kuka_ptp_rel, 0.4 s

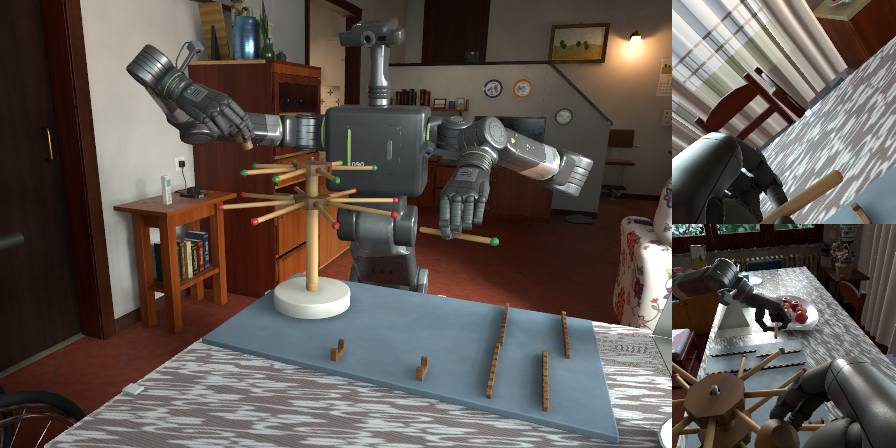R joints 99 44 -68 63 136 -94 -13, 489 -200 410, -51 39 -76, 53 84 8, 29, tips 15 25 125, 24 70 125, 5 70 126, -10 43 56, -22 42 51. L joints 74 54 -59 103 56 -67 34, 579 250 240, 18 -2 -98, -96 20 -18, 0, tips 18 -36 105, 19 -56 107, 7 -45 63, -10 -43 56, -22 -42 51. Torso joints 271. Base. Camera 1423 279 476, -93 -27 -24, -28 96 1

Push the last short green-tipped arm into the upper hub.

R: PTP_REL {A1 -0.18, A2 0.02, A3 -0.03, A4 0.01, A5 -0.02, A6 0.07, A7 -0.13}
R: GRIP(15.0)
L: PTP_REL {A1 9.67, A2 -8.91, A3 -0.50, A4 8.90, A5 3.81, A6 -20.11, A7 14.17}
SET_torso({t1 1.2})
